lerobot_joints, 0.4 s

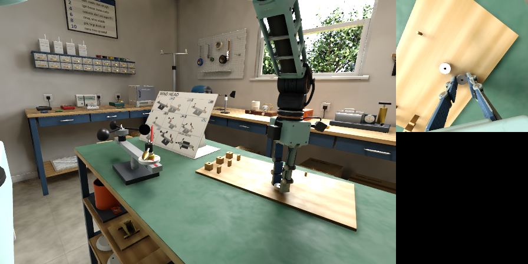R joints 15 60 16 70 -17 53 -142, 644 -65 34, -1 0 -100, -56 -83 0, 28. Torso joints 456. Base. Camera 122 -257 294, 68 70 -23, 72 -69 2
{"j1.pos": 14.8, "j2.pos": 60.0, "j3.pos": 15.5, "j4.pos": 70.0, "j5.pos": -17.1, "j6.pos": 52.6, "j7.pos": -142.3, "grip.pos": 21, "t1.pos": 456.0, "forward.pos": 0.0, "left.pos": 0.0, "turn_left.pos": 0.0}

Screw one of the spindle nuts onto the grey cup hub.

{"j1.pos": 14.8, "j2.pos": 57.2, "j3.pos": 15.6, "j4.pos": 70.3, "j5.pos": -16.1, "j6.pos": 55.0, "j7.pos": -142.8, "grip.pos": 13, "t1.pos": 455.9, "forward.pos": 0.0, "left.pos": 0.0, "turn_left.pos": 0.0}
